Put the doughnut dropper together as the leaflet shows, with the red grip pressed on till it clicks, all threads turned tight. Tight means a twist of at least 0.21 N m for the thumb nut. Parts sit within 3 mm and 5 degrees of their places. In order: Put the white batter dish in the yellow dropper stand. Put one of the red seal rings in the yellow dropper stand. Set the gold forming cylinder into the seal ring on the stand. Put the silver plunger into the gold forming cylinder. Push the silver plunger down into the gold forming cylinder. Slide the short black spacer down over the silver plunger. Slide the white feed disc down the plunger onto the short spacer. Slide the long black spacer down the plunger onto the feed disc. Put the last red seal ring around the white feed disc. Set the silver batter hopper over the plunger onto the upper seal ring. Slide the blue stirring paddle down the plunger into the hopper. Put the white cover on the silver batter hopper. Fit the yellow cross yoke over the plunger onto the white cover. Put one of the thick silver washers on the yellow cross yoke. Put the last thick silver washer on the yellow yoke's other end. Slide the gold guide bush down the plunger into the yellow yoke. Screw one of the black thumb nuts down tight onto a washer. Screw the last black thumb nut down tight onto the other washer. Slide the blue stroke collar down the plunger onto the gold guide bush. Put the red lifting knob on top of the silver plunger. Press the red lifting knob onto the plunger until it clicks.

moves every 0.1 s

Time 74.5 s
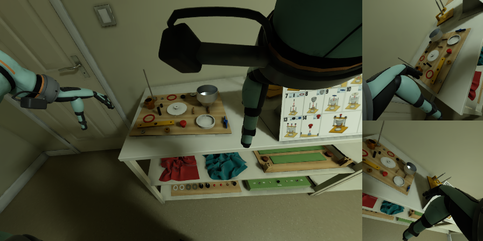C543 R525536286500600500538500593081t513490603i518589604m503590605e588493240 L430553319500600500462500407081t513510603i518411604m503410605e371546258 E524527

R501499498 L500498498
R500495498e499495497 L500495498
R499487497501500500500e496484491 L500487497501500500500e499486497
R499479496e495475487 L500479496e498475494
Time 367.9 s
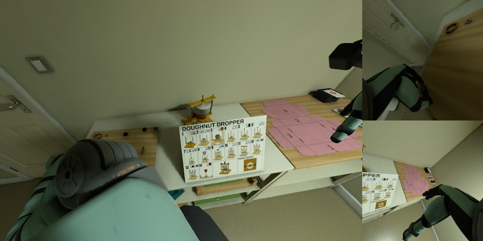C544 R577543290500600500578500562081t513490603i518589604m503590605e591491208 L360651321499600501590501457008t515476590i515447591m505463557e411595242 E552541

L538477530500514500500
L541479529500515500500
L543480529500515500500
L543481529500515500500t500498500i500503499e500509515
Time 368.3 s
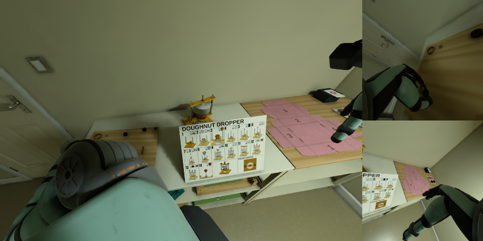C544 R577543290500600500578500562081t513490603i518589604m503590605e591491207 L377642334499600501579501438008t515476590i515447591m505463557e408595246 E552541

L543481530500515500500i500504499e500511518
L543481529500515499500m500500499e496505520
L543480529500515499500t500496499
L543480529500515500500m500499499
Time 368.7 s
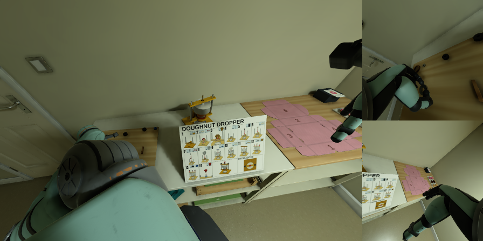C544 R577543290500600500578500562081t513490603i518589604m503590605e591491207 L396634348499600501562501422008t515476591i515448591m505463556e407598255 E552541

L543481528500515500500t500496498
L543481528500515499500i501504498
L543481528500515499500
L544481528501515499500
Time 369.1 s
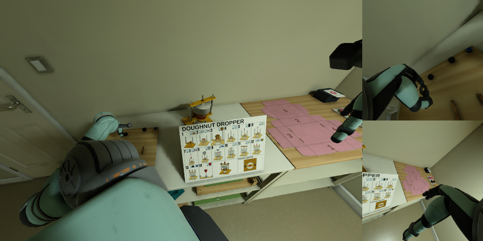C544 R577543289500600500578500562081t513490603i518589604m503590605e591491207 L415626361499600500543501410008t515476591i515448592m505463555e403597270 E552541

L545482526501516499500
L546483523500517500500
L547484521500517500500
L549484520500518499500
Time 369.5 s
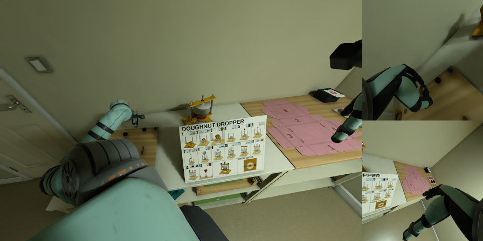C544 R577543289500600500578500562081t513490603i518589604m503590605e591491207 L435619372499600501519501402008t515476591i515448592m505463555e403595287 E552541

L549484519500518499500
L549485518500518499500
L549485518501518500500e515496538
L549485518501518500500e518496538
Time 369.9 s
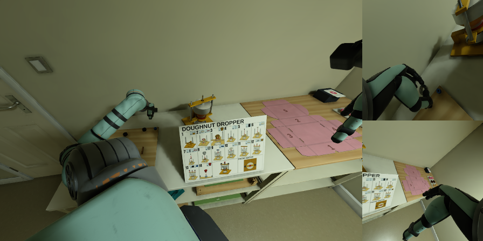C544 R577543289500600500578500562081t513490603i518589604m503590605e591491207 L457613381499600501491501400008t515476591i515448592m505463555e408591305 E552541

L550485517500519499500e520493538
L549485517500519499500
L549485518500518499500
L550485518500518499500
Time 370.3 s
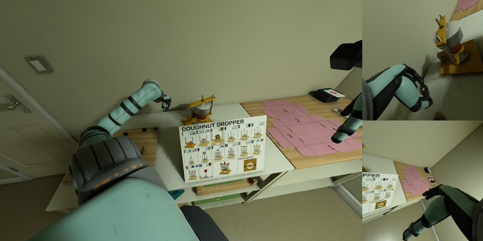C544 R577543289500600500578500562081t513490603i518589604m503590605e591491207 L482607391499600500460500408008t515476591i515448592m505463555e420585326 E552541

L549485518500518499500e532493533
L547485517501518499500e535495529
L542487515501518498500e533496524
L534490512500516498500e529497518
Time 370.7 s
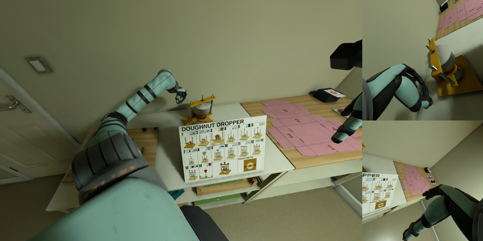C544 R577543289500600500578500562081t513490603i518589604m503590605e591491206 L499602398500600501440500420008t515476591i515448592m505463555e431583335 E552541

L525493508500511499500e523499513
L518494505501506499500
L512497502
L507499501
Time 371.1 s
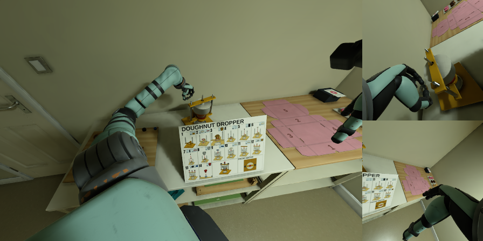C544 R577543289500600500578500562081t513490603i518589604m503590605e591491206 L508600401500600501431501427008t515476591i515448592m505463555e439582340 E552541

L503499500
hold
hold
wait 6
L499498497
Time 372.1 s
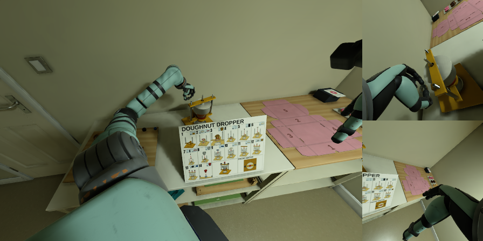C544 R577543289500600500578500562081t513490603i518589604m503590605e591491206 L509600402501600501431501427008t515476591i515448592m505463555e440582340 E552541

hold
hold
hold
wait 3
L504499495498500504500
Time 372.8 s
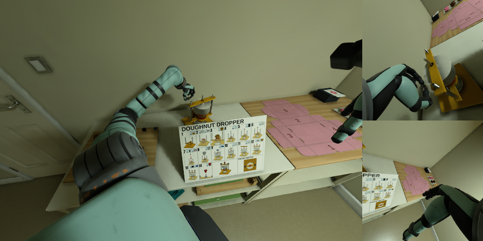C544 R577543289500600500578500562081t513490603i518589604m503590605e591491206 L509600401500600500431500427008t515476591i515448592m505463555e439582340 E552541

L508501491496500508500
L509501491496500509500
L508500493496500507500
L505499495498500504500
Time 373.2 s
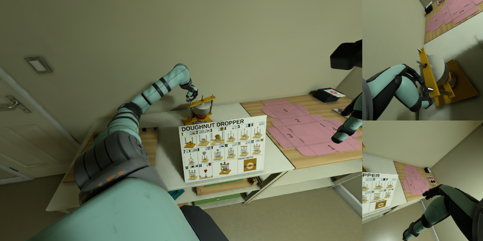C544 R577543289500600500578500562081t513490603i518589604m503590605e590491206 L512602398488599494432488428008t515476591i515448592m505463555e443578343 E552541

L502499496499500502500
L500500497
L500501498
L500502499
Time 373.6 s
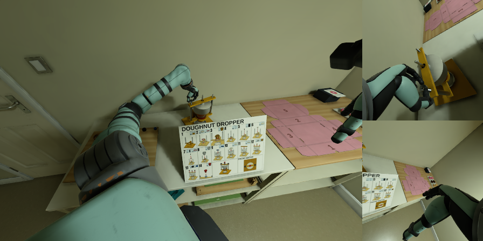C544 R576543289500600500578500562081t513490603i518589604m503590605e591491207 L512603398487599494432487428008t515476591i515448592m505463555e445578344 E552541

L500502499
L500502498
L500502498
hold
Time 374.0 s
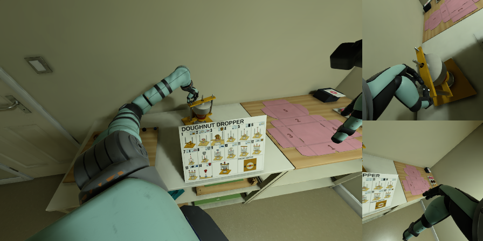C544 R577543289500600500578500562081t513490603i518589604m503590605e591491206 L512604398487599494432486428008t515476591i515448592m505463555e444579343 E552541

hold
hold
L499502498
L500507498
L500506499
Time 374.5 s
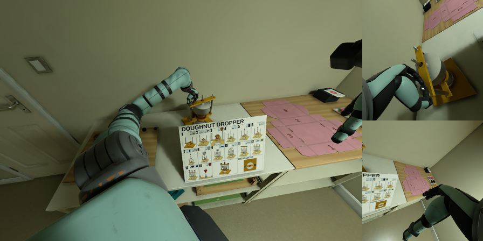C544 R577543289500600500578500562081t513490603i518589604m503590605e591491207 L512606398487599494432487428008t515476591i515448592m505463555e444580343 E552541

L500503499
hold
hold
Lt500497499i500503499
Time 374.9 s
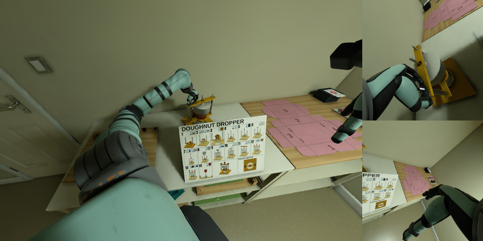C544 R577543289500600500578500562081t513490603i518589604m503590605e591491207 L512607398487599494432487428008t515476591i515448591m505463555e444581343 E552541

Lt500499500i500501500
Lt500501500i500499500
Lt500502500i500498500
Lt500502500i500497500
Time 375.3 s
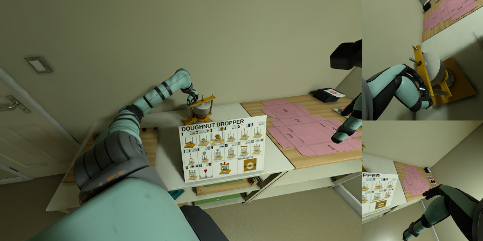C544 R577543289500600500578500562081t513490603i518589604m503590605e591491207 L512608398487599494432487428010t515477591i515447591m505463555e444581343 E552541

Lt500503500i500497500
Lt499505500i499492500m500500501
Li499492500m500501504
Li498492500m500500505
